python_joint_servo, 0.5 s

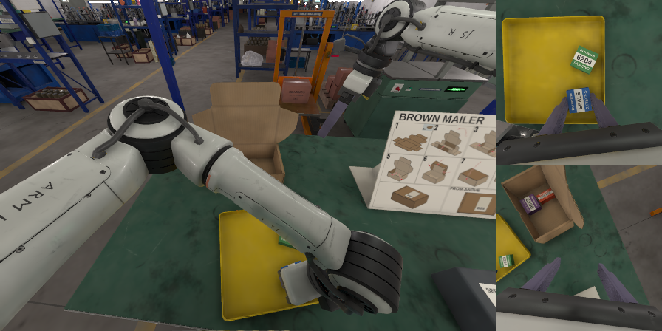R joints 110 35 -106 62 -69 84 -28, 610 -255 196, 12 15 -98, 80 -60 1, 92. L joints 93 -18 -103 106 -96 83 140, 235 -114 20, 15 5 -99, 28 -96 -1, 53. Torso joints 334. Base. Head 0 46. Camera 151 0 484, 70 0 -72, 0 -100 0
right.servo_j([1.924, 0.616, -1.857, 1.089, -1.196, 1.460, -0.483])
right.gripper.move(0.092)
left.servo_j([1.625, -0.309, -1.799, 1.842, -1.683, 1.442, 2.450])
left.gripper.move(0.053)
torso.move(0.334)
base.move(0.000, 0.000, 0.000)
head.move(0.001, 0.799)

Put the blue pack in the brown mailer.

left.servo_j([1.669, -0.297, -1.727, 1.857, -1.629, 1.487, 2.441])
left.gripper.move(0.050)
head.move(0.000, 0.797)
